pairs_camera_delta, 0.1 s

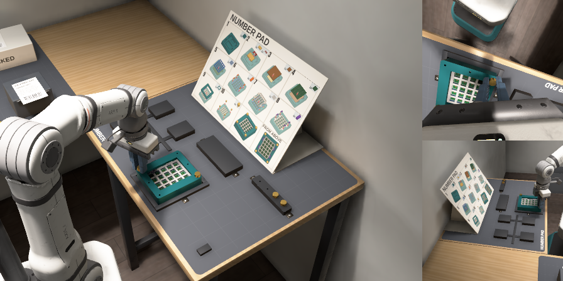R -191 69 1290, 0 72 69, -85 -36 38, 14. Camera 985, 0 -73 -69

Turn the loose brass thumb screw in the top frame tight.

position x=+0 y=-1 z=-1 rotation rx=+0.0 ry=+12.7 rz=+12.0 grip=-7
